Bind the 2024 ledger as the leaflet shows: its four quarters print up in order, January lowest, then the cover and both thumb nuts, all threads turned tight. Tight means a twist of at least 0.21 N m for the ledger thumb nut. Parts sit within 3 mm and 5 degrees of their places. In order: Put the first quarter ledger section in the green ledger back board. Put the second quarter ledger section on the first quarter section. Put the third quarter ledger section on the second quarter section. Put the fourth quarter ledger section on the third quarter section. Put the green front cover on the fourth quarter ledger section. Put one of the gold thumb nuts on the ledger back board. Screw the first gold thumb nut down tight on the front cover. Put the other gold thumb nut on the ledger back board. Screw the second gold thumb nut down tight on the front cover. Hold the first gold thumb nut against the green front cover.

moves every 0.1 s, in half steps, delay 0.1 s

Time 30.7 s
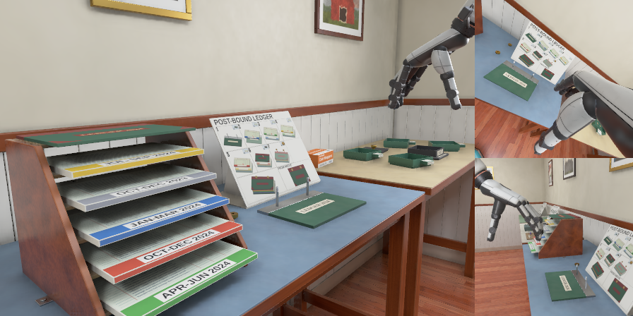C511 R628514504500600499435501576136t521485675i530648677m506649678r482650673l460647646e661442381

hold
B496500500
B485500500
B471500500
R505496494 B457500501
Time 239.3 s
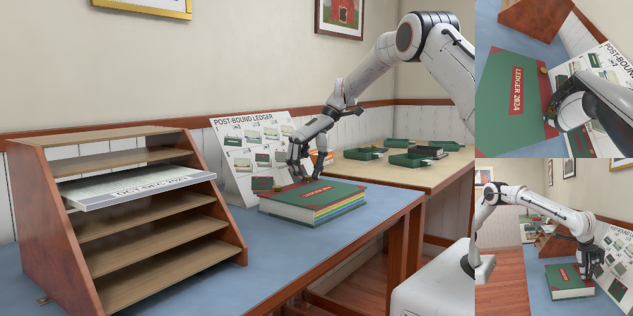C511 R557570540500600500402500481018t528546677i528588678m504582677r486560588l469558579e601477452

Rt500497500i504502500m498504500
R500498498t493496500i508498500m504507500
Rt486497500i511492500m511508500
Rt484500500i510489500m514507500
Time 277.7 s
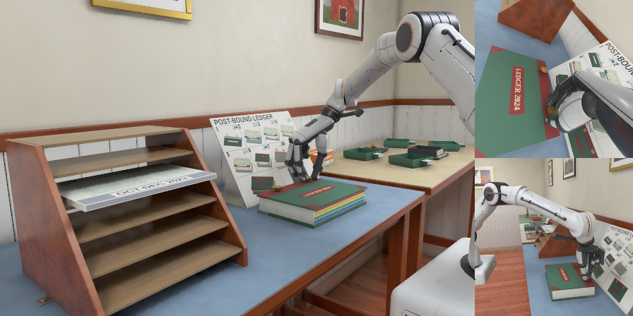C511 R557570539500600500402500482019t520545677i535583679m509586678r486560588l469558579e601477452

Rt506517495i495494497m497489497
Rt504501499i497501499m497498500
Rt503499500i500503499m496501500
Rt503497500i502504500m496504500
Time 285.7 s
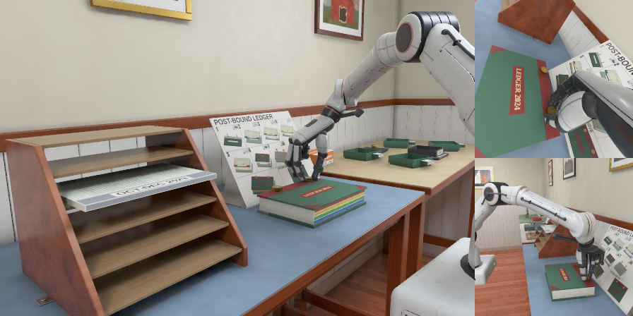C511 R557571539500600500402500481019t524545677i530586679m505584678r486560588l469558579e601477452

Rt505498499i501504499m496502500
Rt504497499i502504499
Rt498496500i505500500m500505500
Rt490496500i509495500m507507500
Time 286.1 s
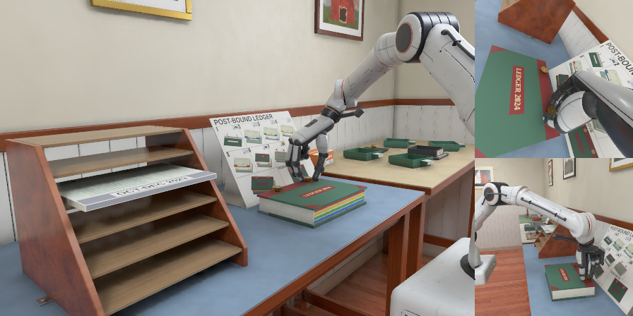C511 R557571539500600500402500481022t529544676i530590678m501584678r486560588l469558579e601477452

Rt484498500i511490500m512508500
Rt485500500i509489500m513506500
Rt492504500i503491500m508500499
Rt499511499i497492499m503494498
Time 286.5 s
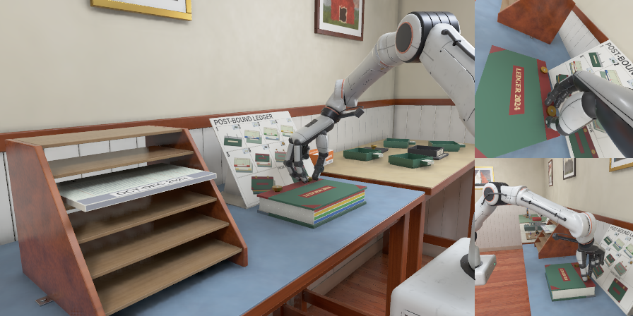C511 R557571539500600500402500482025t515541676i542582678m512593678r486560588l469558579e601477452

Rt504516498i493492498m500489498
Rt507515498i494495499m498489498
Rt507513497
Rt508513497i496497498m496490497
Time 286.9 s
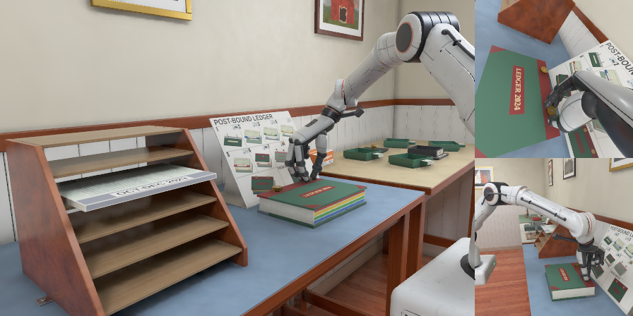C511 R557571539500600500402500482016t513546677i539577678m516590678r486560588l469558579e601477452

Rt509514496i495498497m495490496
Rt509515496i494498497m494489496
Rt510515496i494498498m494489497
Rt510516496i494497498m494488497
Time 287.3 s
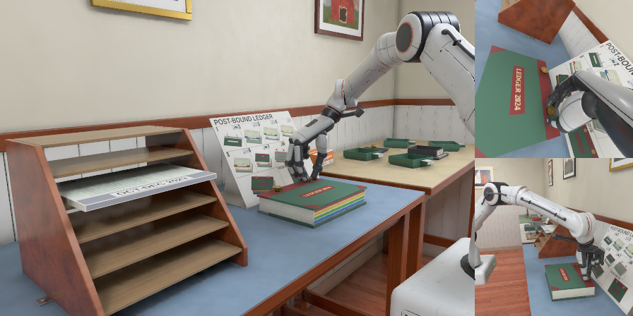C511 R557571539500600500402500481019t516545677i535582678m511588678r486560588l469558579e601477452

Rt510516496i494496498m495487497
Ri495496498
Rt504515496i497494497m499491497
Rt504509497i499497498m499495498
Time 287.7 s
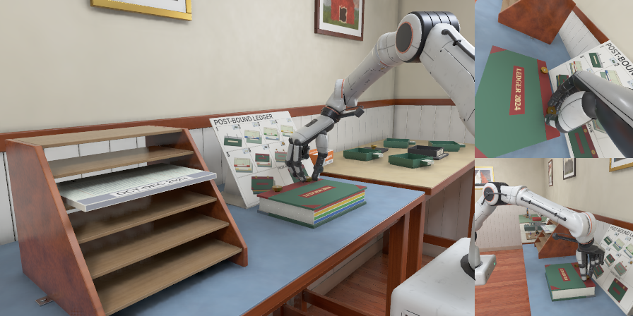C511 R557571539500600500402500481019t522545677i529586678m504584678r486560588l469558579e601477452

Rt506501499i501503499m497500499
Rt508498500i501505500m496502500
Rt505497500i502503500m498503500
Rt499497500i504500501m501504501
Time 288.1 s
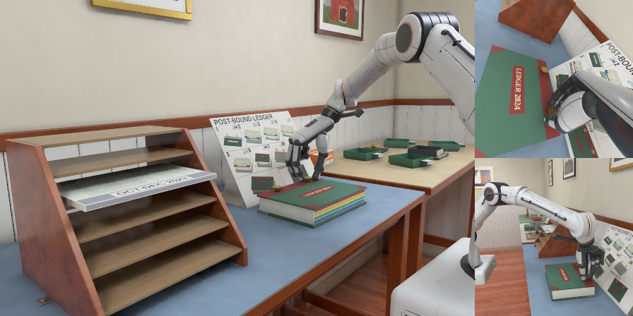C511 R557571540500600500402500481021t527544677i530589678m501584677r486560588l469558579e601477452

Rt495497500i506497500m504505500
Rt493498500i506496500m505504500
Rt501500500i499501500m499499500
Rt498499500i498505500m503503500r500499502l500499502
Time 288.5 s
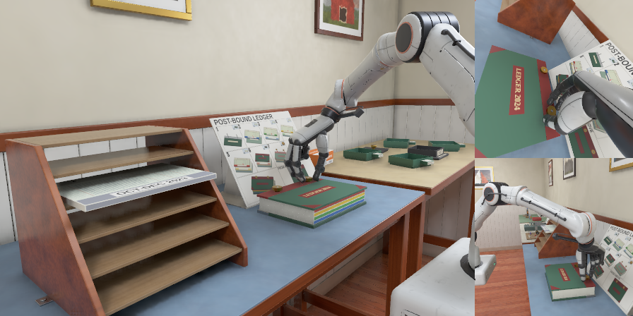C511 R557571539500600500402500482026t525541677i536588678m504589678r486560588l469558579e601477452

Rt498498500m504504500r500500503l501498504
Rt496498500r500500503l501498504
Rt497501500i500499500m503500500r500498504l501499504
R500500500t499506500i500495500m501496500
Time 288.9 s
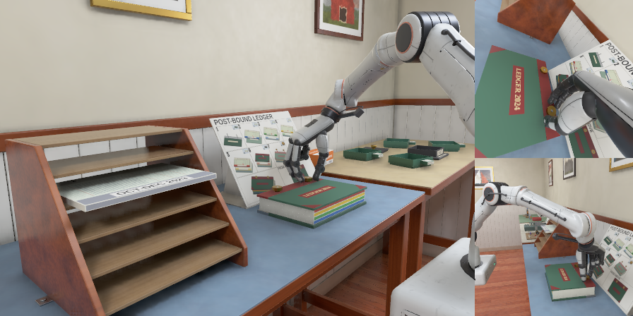C511 R557571539500600500402500482032t522540677i534593678m508593678r486559591l469555583e601477452

R500502502500502500500
Rt500506500i500495500m500495500
R500504498500502500500t499506499i500495500m500495500
R498504498500504500500t499501499i500499500m500495500
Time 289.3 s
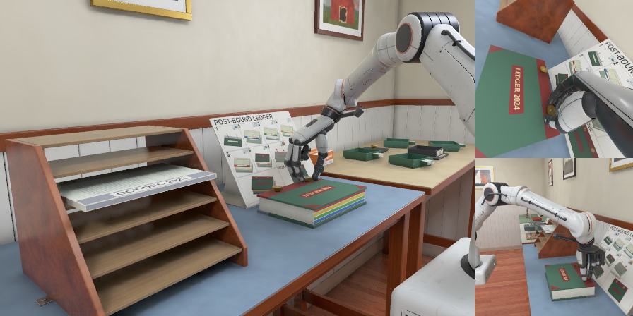C511 R557571540500600500402500483024t522544677i534588678m509589678r486557593l469555585e601477453

Rt500510497i499496498m500497498r500500499l501500499
R500504498500502502500t502524493i498490497m500492496r500500496l501500496
R502502498500502502500t504536487i497485495m499487493
R500502498500504500500t504536487i497484495m499486494r500500496l501501496
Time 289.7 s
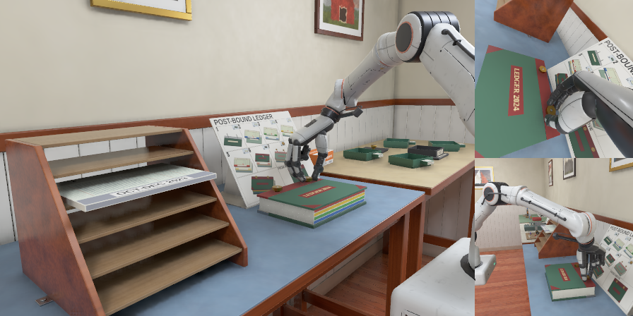C511 R557571540500600500401500485019t522546677i534586678m509587677r486557591l470555582e601477452

R498502498500504500500i497483494m499485493r500500496l501501496
R498502498500508502500r500501496
R500502498500512502500r500501496l500501497
R498502498502518500500r500501496l500501497
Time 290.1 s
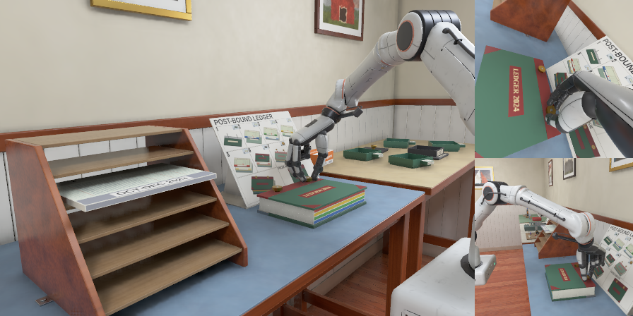C511 R557571540500600499401500488018t521547676i534586678m508586677r486557587l470556578e602476452

R498502498502524500500
R498502498500526502500t507534487r500501496l500501497
R498502498500526502500
R498502498502528500500
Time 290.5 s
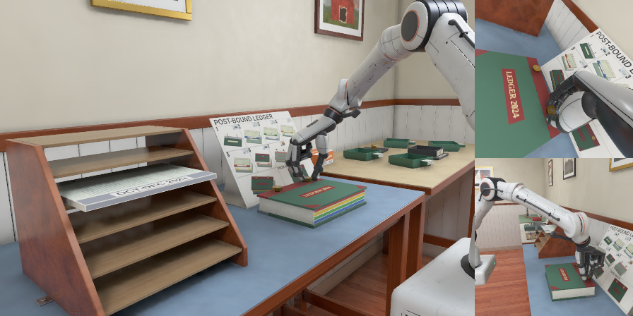C511 R557571540500600499400500504017t518547676i534585678m508586677r486558583l470558575e602472448

R498500498502528500500t511534487r499502498l500501498
R498500500502528500500
R498500500502528500500
R498500500502528502500
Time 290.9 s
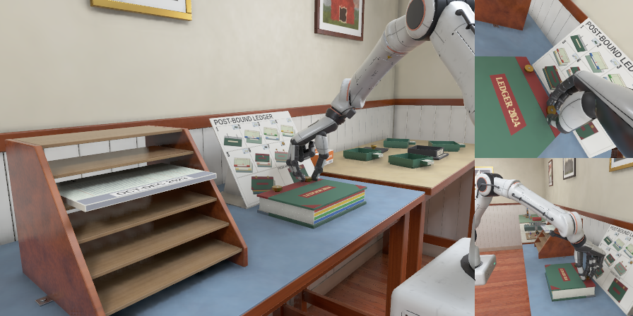C511 R557571540500600499403501523017t518547676i535585678m508586677r486560580l469559572e602466443

R498500500502528502500
R498500500502522500500t512535487i496484494r500501500
R498500500500516500500
R498500500500512500500
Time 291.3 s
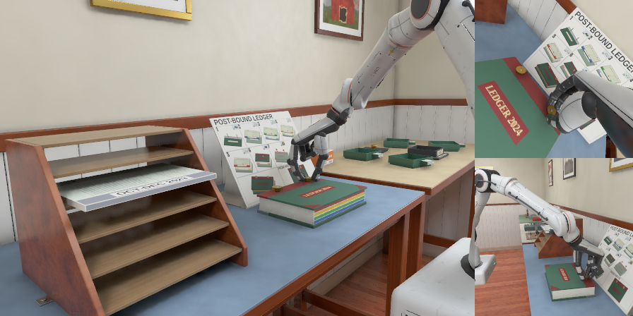C511 R557571540500600500409500540017t518547676i535585678m508586677r486560579l469559572e602462439

R498500500502510500500t513535487i496483494
R498500500502510500500
R498500500502512500500
R500498498500498500500t514535487
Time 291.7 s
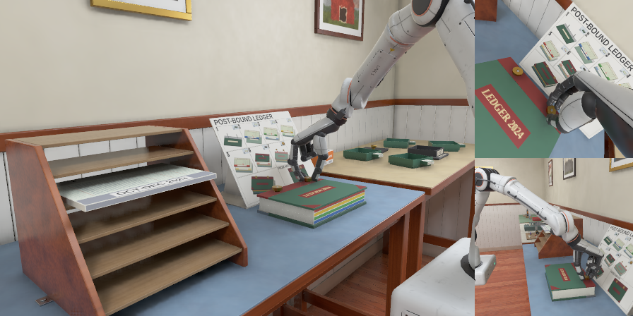C511 R557571540500600500411501547017t518547676i535585678m508586677r486561580l469559572e602461437

hold
hold
hold
hold
R498500500502500500500t507520494i497490497m500492497
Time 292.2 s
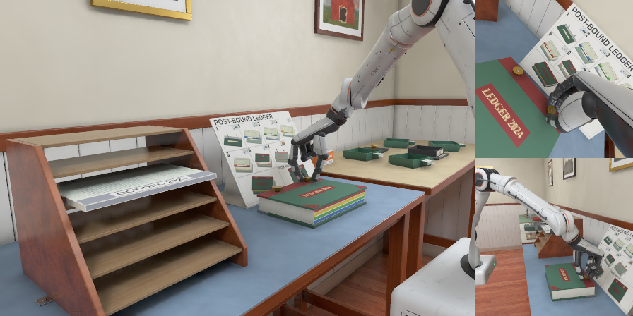C511 R557571540500600499411501545018t520547676i535586678m508586677r486561580l469559572e602461438

R496500500502496502500t501502500i500499500m500499500
R496500500500490502500t500499500i500501500m500501500
R498502500500484500500t500499500i500502500m500502500
R500502498500468500500t500499500i500503500m500503500
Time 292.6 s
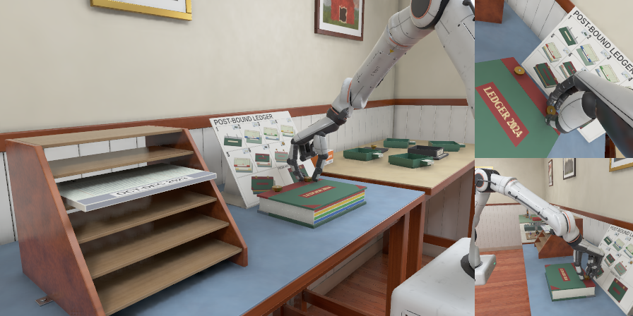C511 R557571540500600500408500540022t520544677i535586678m508587677r486561580l469559572e602462439

R500502498500452500500t500499499i500503500m500503500
R502502500500444500500t500498499i500504500m500503500
R502502500500446500500m500501500
R502502500498452502500t499498500
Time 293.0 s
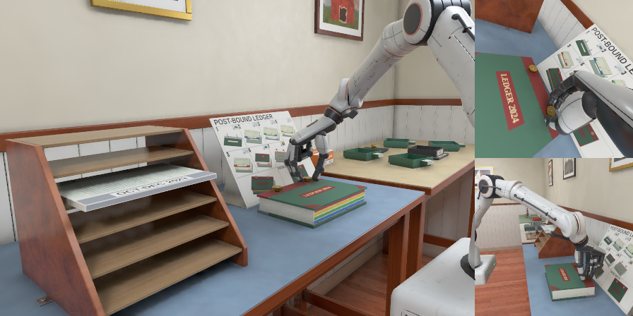C511 R557571540500600501400500505027t521542676i535590678m508590677r486561580l469559572e602469446

R500502498498462500500t499499500m500499500
R502502498498478500500
R500502498498492500500
hold
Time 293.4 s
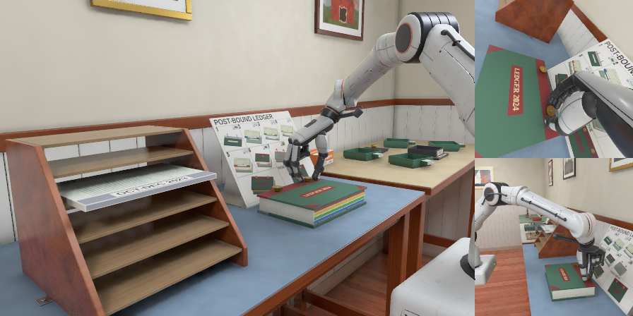C511 R557571540500600500402500482028t521541676i535591678m508590677r486561580l469559572e601478453

hold
R502502496t500504501i499495500m501497501r500496514l501496513
R504502496500502500500
Rt501504500i499494500m500496500
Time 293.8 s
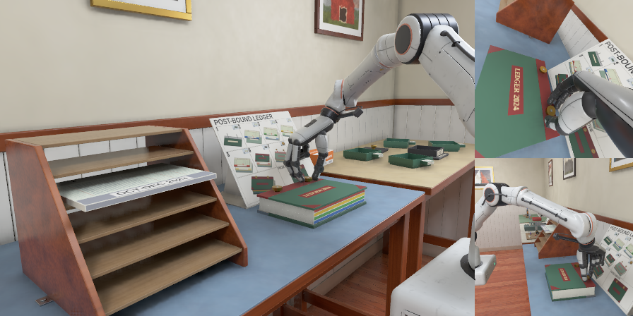C511 R557571540500600500402500482025t521542677i534589678m509588678r486558587l469556579e601478453

R502504496500502500500t501506500i500498500m500499500
R500504496500504500500t501508498i499497499m500496498l501500500
Rt503520494i498491497m500490496r500501497l501501497
R500504498500502502500t504532488i497485494m499484493r500500496l501501496
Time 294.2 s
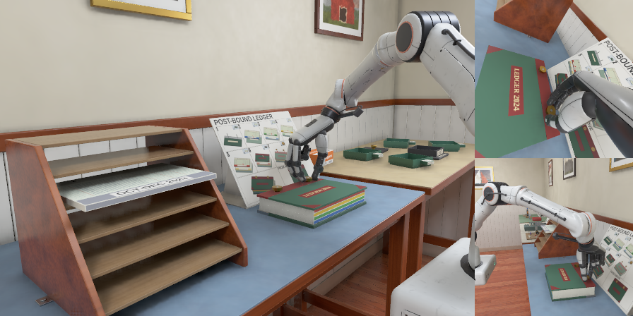C511 R557571540500600500401500485022t520544677i534587678m509587678r486557593l470555585e601477452

R500502498500504502500t505535487i497483494m499483493r500500496
Rr500500496l501501496
R500502496500504500500i497483494r500500496
R500502496500510500500m499484493r500501496l501501497
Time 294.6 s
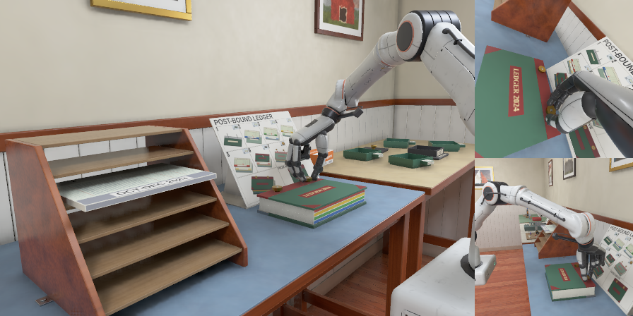C511 R557571540500600500401500487018t520546676i534586678m509586678r486557588l470557580e602476452

R500502496502514500500r500501496l500501497
R500502496502520502500
R500502498500524502500r500501496l500501497
R500502498500526500500
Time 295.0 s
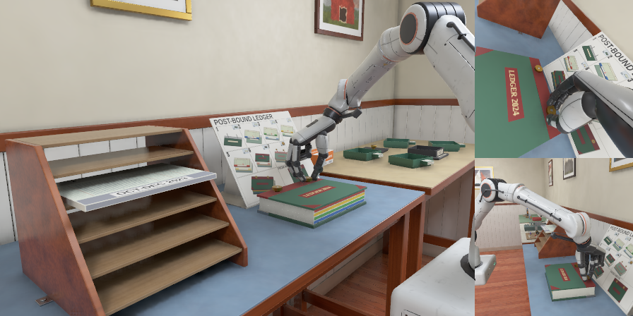C511 R557571540500600500400500498018t517547676i534585678m509586678r486558584l470558576e602473449

R500500498500526500500t510534487r499501497l500501497
R500500498502526502500
R500500498502526502500t512534487r499502498
R500500498502528500500
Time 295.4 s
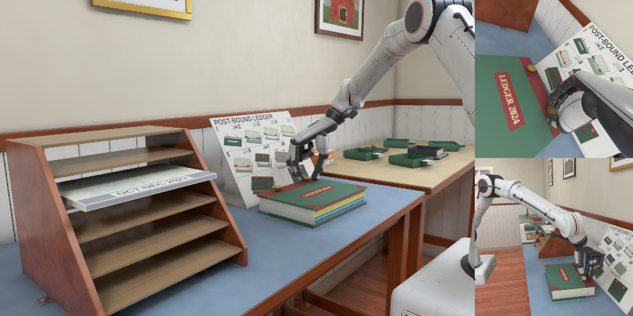C511 R557571540500600500401500517017t515547676i534585678m509586678r486559580l469559573e603468445

R500500498500528500500
R500500498500526500500t514533487m499483492r500502499
R500500498502524500500
R500500498502516500500
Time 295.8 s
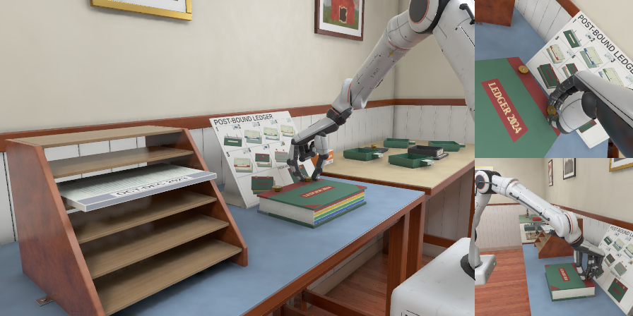C511 R557571540500600499407500536017t515548676i534585677m509586678r486561579l469559573e603464441

Rt516533488
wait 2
R500500498500500500500t509517495i498491497m499492496
Rt499500500i500499500m500500501
Rt500499500i500501500m500501500
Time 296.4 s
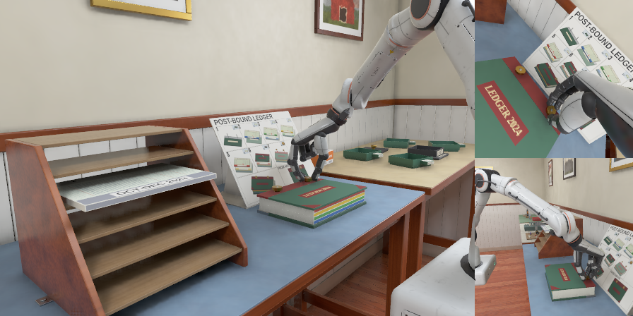C511 R557571540500600500408500539017t515548675i535585678m509586677r486561579l469559573e603463439

Rt500499500i500502500m501502500
Rt501499500i500503500m500502500
Rt501498500i500503500m500503500
Rt504491500i499509500m500508500r500498505l501498503
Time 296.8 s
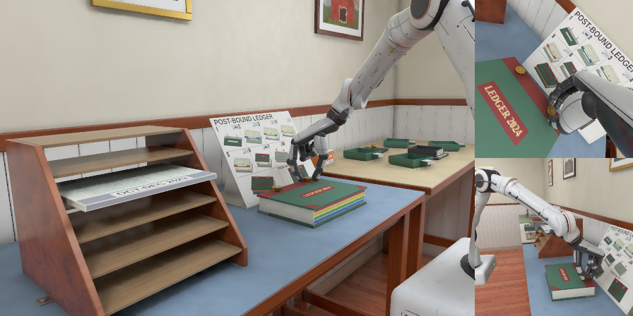C511 R557571540500600500408500540021t513545676i535587678m509588678r486561579l469559573e602463439

Rt507490501i499510500m500507500l501496505
Rt509490501i498509500m500504500r500497510l501498507
R500494496t508493501i499504500r500499506l500499504
R500482496t507495501i500499500r500500505l500500503
